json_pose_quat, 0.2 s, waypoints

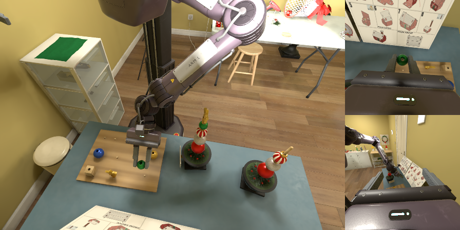R 529 -53 552, -17 98 -7, 98 17 10, 110. L 443 431 192, 59 34 -73, 51 -86 0, 31. Base. Camera 560 669 765, -49 -40 -78, -65 76 1
{"right": {"position": [0.529, -0.053, 0.552], "rotation": [0.499, -0.444, -0.582, -0.464], "gripper": 0.110}, "left": {"position": [0.443, 0.431, 0.192], "rotation": [0.095, -0.898, -0.244, -0.353], "gripper": 0.031}, "base": [0.000, 0.000, 0.000]}

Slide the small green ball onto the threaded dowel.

{"right": {"rotation": [0.500, -0.444, -0.581, -0.464]}, "left": {"position": [0.435, 0.477, 0.221], "rotation": [0.116, -0.884, -0.292, -0.347], "gripper": 0.029}}
